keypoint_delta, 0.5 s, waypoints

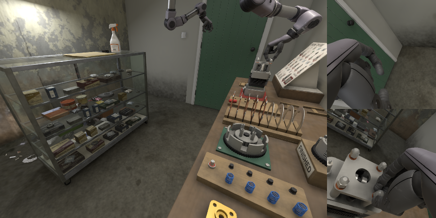R 662 109 891, 0 100 0, -71 0 70, 7, tips 15 35 125, 21 58 126, 5 55 125, -11 40 64, -27 38 58. L 425 -54 1535, 0 100 0, -94 0 -33, 13, tips 15 -27 109, 23 -66 110, 5 -43 74, -11 -40 66, -27 -37 59. Base. Camera 1143, 0 46 89, 100 -1 0

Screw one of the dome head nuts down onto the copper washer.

R500500500488501500513501500t502516494i499489496m500493497r500500494l500500497 L500500500496500499504500501t500500499i500500500m500500500r500500500l500500500
